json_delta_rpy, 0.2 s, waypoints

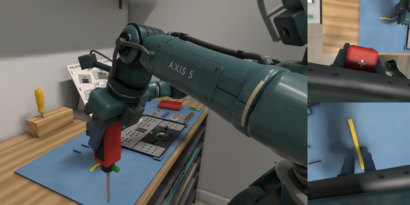R 595 -30 31, -1 0 -100, -91 42 0, 19. L 514 215 242, 38 -22 -90, -51 -86 0, 42. Base. Camera 392 595 458, 6 -94 -33, -100 -8 5

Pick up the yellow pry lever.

{"right": {"position": {"x": 1.1, "y": -0.7, "z": -10.7}, "rotation": {"roll": 0.4, "pitch": -0.3, "yaw": 0.4}}, "left": {"position": {"x": -0.7, "y": -0.4, "z": 0.9}, "rotation": {"roll": 0.2, "pitch": 0.1, "yaw": 0.4}, "grip": 0.29}, "base": {"forward": 0.0, "left": -0.1, "turn_left": 0.0}}
